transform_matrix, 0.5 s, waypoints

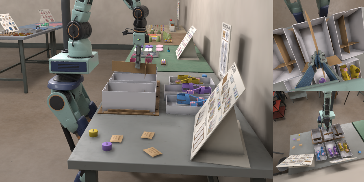R 362 -59 170, -6 13 -99, 2 99 13, 1. Base. Camera 488 -1725 524, -8 95 -29, 100 8 0
matrix: -0.998 0.015 -0.057 0.362 0.007 0.991 0.135 -0.059 0.059 0.134 -0.989 0.170; gripper: 0.001
base: 0.000 0.000 0.000

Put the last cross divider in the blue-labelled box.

matrix: -1.000 0.002 -0.002 0.360 0.001 1.000 0.011 -0.056 0.002 0.011 -1.000 0.109; gripper: 0.000
